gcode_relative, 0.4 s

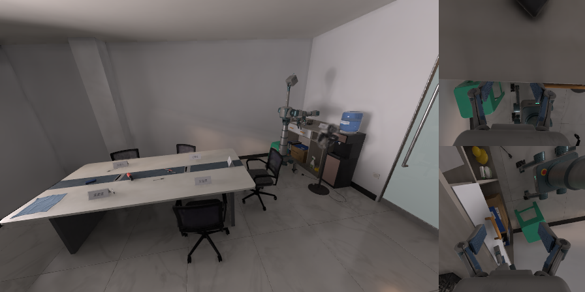R 392 -20 242, -1 0 -100, -96 26 1, 96. L 529 202 113, 36 -3 -93, -8 -100 0, 73. Base. Camera -1889 -2509 1026, 19 91 -36, 97 -22 -6

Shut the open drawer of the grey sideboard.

T1 G91 G1 X-0.3 Y0.0 Z-0.1
T2 G91 G1 X1.8 Y-0.1 Z0.1
